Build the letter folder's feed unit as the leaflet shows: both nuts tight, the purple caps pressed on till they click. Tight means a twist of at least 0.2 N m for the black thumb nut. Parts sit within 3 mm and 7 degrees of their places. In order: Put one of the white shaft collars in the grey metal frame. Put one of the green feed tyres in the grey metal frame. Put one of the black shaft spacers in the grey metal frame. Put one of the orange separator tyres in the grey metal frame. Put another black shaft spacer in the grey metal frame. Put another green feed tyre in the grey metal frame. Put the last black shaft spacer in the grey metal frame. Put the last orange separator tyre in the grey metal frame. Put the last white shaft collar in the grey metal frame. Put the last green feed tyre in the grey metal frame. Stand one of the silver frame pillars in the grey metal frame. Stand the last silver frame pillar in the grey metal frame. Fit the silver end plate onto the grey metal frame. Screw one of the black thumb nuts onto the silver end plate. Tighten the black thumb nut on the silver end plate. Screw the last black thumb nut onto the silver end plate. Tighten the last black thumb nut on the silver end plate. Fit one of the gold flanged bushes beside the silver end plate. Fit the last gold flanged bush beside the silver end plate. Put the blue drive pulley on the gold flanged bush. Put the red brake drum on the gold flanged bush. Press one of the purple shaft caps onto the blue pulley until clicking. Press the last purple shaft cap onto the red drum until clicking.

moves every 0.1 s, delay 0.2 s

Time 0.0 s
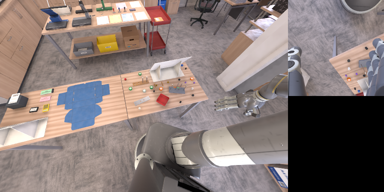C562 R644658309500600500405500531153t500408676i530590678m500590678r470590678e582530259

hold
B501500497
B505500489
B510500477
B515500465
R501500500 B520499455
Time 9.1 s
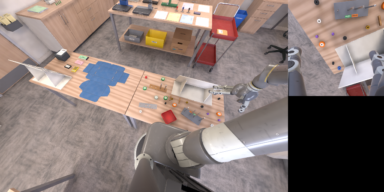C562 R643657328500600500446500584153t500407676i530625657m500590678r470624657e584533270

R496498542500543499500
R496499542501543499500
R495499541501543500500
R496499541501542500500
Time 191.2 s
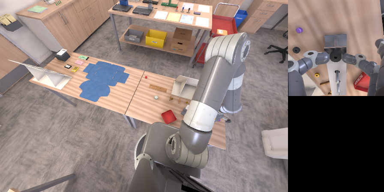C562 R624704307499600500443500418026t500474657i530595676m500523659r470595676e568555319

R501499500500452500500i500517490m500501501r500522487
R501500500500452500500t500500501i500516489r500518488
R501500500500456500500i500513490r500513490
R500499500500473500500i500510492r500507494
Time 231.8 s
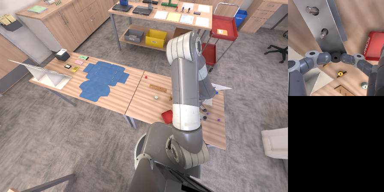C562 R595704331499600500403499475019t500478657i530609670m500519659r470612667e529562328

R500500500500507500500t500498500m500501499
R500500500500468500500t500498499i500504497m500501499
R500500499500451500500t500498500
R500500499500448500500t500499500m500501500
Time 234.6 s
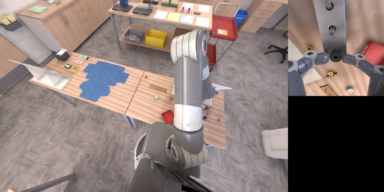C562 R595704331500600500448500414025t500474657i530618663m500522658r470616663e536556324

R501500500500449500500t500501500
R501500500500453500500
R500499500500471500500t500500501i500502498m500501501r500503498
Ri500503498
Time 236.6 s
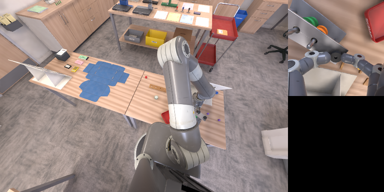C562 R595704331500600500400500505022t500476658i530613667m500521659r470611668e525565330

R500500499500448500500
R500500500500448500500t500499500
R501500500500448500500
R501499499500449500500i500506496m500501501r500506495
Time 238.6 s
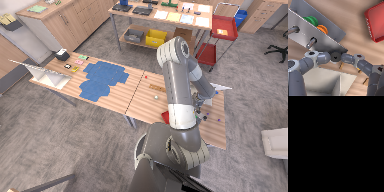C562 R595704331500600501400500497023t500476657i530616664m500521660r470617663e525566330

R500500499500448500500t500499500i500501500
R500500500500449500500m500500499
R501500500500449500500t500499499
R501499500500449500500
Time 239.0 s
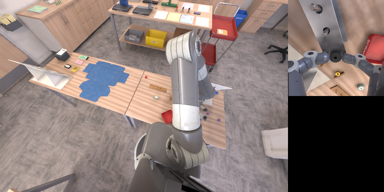C562 R595704331499600500425500433024t500474657i530617664m500522660r470618663e533558326

R501499500500449500500t500501500i500502498m500501500r500501499
R501500499500449500500t500501500m500501500
R501500500500456500500t500504501i500508493m500501501r500507494
R500500500500493500500t500503499i500508493m500495498r500505497e505497498
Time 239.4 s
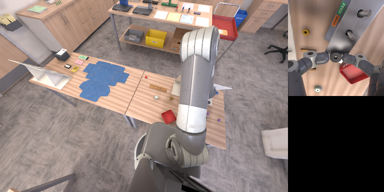C562 R595704331500600500496500400025t500475657i530615665m500523659r470618662e543552321

R499500500500533500500t500508497i500505496m500485494r500498502
R498500500500549500500t500513493i500498501m500478488r500492506
R499500500500552500500t500511495i500494504m500483491r500492506
R499500500500552500500t500511495i500492506m500484492r500492506
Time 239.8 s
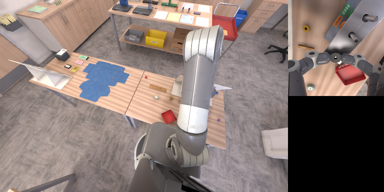C562 R595704331500600500469500405018t500477656i530619662m500519658r470619662e540554323

R499500501500551500500t500509497i500492505m500486494r500492505
R500500501500551500500t500508497i500492505m500488495r500492505
R500500501500551500500t500505498i500495503m500492497r500495503
R499501501500551500500t500502499i500502499m500497499r500502499
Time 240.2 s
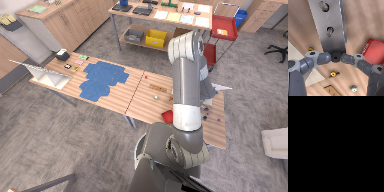C562 R595704331499600500406500465018t500478657i530607670m500519659r470608669e530561328

R499501501500544500500t500499500i500506497m500500499r500505497
R500500500500507500500t500498499i500505497m500501499r500505497
R500501499499468500500t500498499m500501499
R501501498500451500500
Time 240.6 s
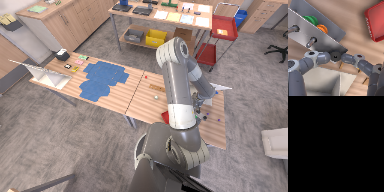C562 R595704331500600500400500497023t500475657i530612667m500521659r470612667e524566330

R501500499500448500500t500499500e523479489
R500499499500449500500
R500499499500449500500
R501500500500449500500
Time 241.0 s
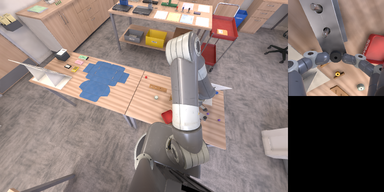C562 R595704331500600500432500426024t500474657i530613667m500522659r470612667e533558326

R501500500500449500500
R501499500500449500500i500504497m500501501r500505497
R501499500500453500500t500504501i500512490m500502501r500512490
R500499500500471500500t500504500i500510492m500496499r500509492
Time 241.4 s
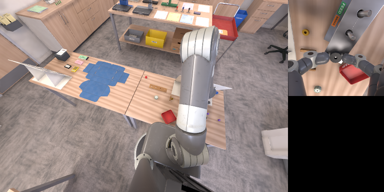C562 R595704331500600500505500400025t500474657i530615665m500522659r470616664e543552321

Rt500509497i500501499m500486494r500502498
Rt500514493i500492506m500477488r500498502
Rt500515492i500492506m500478487r500495504
Rt500516492i500492506m500477487r500494505
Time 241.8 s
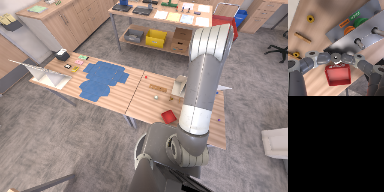C562 R595704331500600500522500402018t500478657i530618662m500519658r470617663e546550319

R500500499500500500500i500492505r500494505
R500500499i500492505m500476487r500495504
R500500499500504500500i500492505
R500500499500523500500i500492505m500477487r500498501
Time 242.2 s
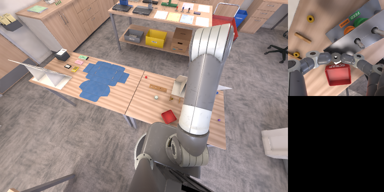C562 R595704331500600500521500402017t500479657i530607670m500519659r470610669e546550319

R499500499500539500500t500515492i500492505m500478487
R499500500500528500500t500514492i500493503m500479488
R499500500500511500500t500513493i500496502m500480489r500503498
Ri500497501m500481489
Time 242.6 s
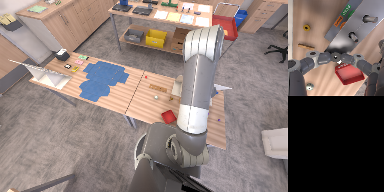C562 R595704331500600500483500402017t500478657i530598675m500519659r470604673e541552321

Rt500512493i500497501
R500500500500504500500t500512494m500482490
R499501500500523500500
R499501500500539500500
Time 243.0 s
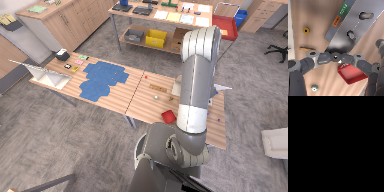C562 R595704331500600500480500402017t500478657i530594676m500519659r470605672e540553322

R499500500500529500500
R499501500500511500500
R500501500
hold
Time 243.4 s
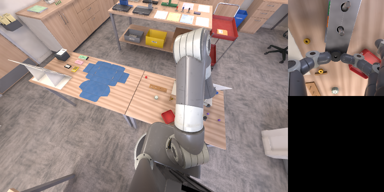C562 R595703331500600500445500416018t500478658i530594676m500519659r470605672e535556324

R500501500500504500500
R500501500500519500500
R500501500500531500500
R500501500500523500500
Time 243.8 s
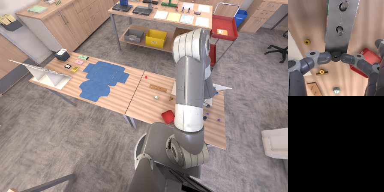C562 R595703331499600500436499423018t500478658i530594676m500519659r470605672e534557325

R500501500500510500500
hold
hold
R500502499500518500500
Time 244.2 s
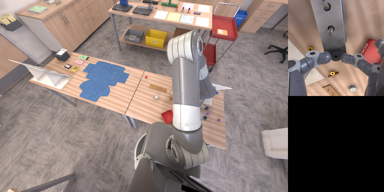C562 R595703331499600500422499438019t500478658i530594676m500520659r470605672e531559326

R500502499500533500500
R501502499500524499500
R500502500t500513493m500480488
hold
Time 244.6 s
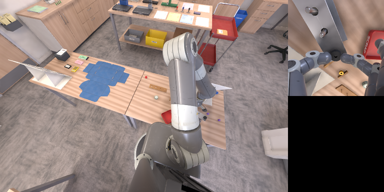C562 R595703331500600500407500464018t500479657i530594676m500519659r470605672e528562328

hold
R500500500
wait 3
R500501500500498500500t500508496m500487493r500502499
R500502500500497501500t500501499m500497499r500501500
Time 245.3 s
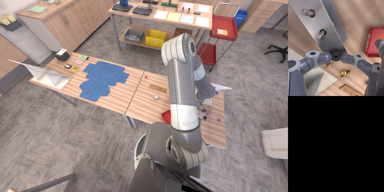C562 R595703331500600500407500464017t500479657i530594676m500519659r470605672e527562328

Rt500499500m500501500
R500502500500499500500t500497500m500503500
Rt500496500m500504500
Rt500494501i500506497m500505501r500504498
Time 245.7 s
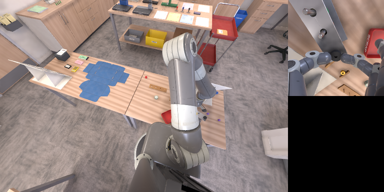C562 R595703331500600500408500462020t500477657i530594676m500521659r470605672e528562328

Rt500494501i500518491r500512492
Rt500497501i500520489r500509493
R500495500i500518488r500510492
R500486500i500512491m500501500r500511491
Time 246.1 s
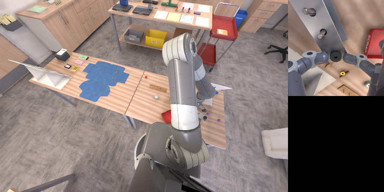C562 R595704331500600500408500462030t500472658i530610669m500525660r470613667e528562328

R504479508500503500500i500510492
R511476523498507501500r500506495
R517486536497511501500t500499500i500503497m500501500
R521505543496513501500
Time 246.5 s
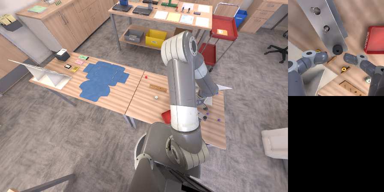C562 R598694338499600499405499469031t500471658i530624658m500526660r470624658e526559326

R518526538497511501500i500501499r500501499
R512544525499507500500i500504497
R508550514500504500500
R505546510500503500500i500502498
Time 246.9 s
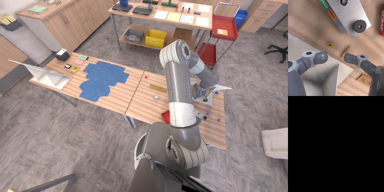C562 R604708351497600494402496483033t500471658i530624658m500527660r470625657e529576337

R504537508501502500500
R503525506501502500500
R502514503
hold
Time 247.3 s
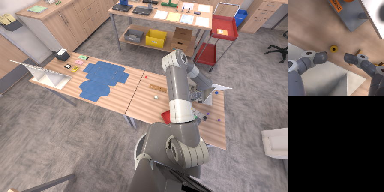C562 R606721354496600494401496486033t500471658i530625656m500527660r470625657e534590343

hold
R499500500
hold
R500500500
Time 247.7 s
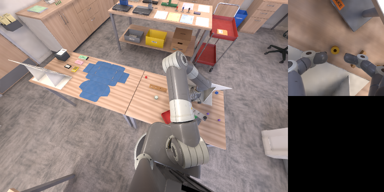C562 R606723355497600495401496486033t500471658i530625657m500527660r470625657e534591343

R500502500
R501510500
R501518500
R501518500
